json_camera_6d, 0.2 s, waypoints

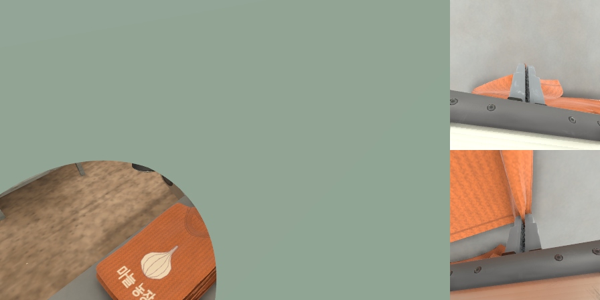R 110 226 899, 21 87 45, 73 17 -67, 3. L 502 -72 1089, 42 88 22, -66 46 -60, 3. Base. Camera 750, -8 -83 -56
{"right": {"position": [0.110, 0.226, 0.899], "rotation": [0.654, -0.465, 0.596, 0.727, 0.171, -0.665], "gripper": 0.003}, "left": {"position": [0.502, -0.072, 1.089], "rotation": [0.628, -0.108, -0.771, -0.657, 0.458, -0.599], "gripper": 0.003}, "base": [0.000, 0.000, 0.000]}

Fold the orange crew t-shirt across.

{"right": {"position": [0.104, 0.221, 0.902], "rotation": [0.655, -0.462, 0.598, 0.718, 0.135, -0.682], "gripper": 0.004}, "left": {"position": [0.483, -0.095, 1.091], "rotation": [0.621, -0.121, -0.775, -0.657, 0.458, -0.598], "gripper": 0.003}, "base": [0.000, 0.000, 0.000]}
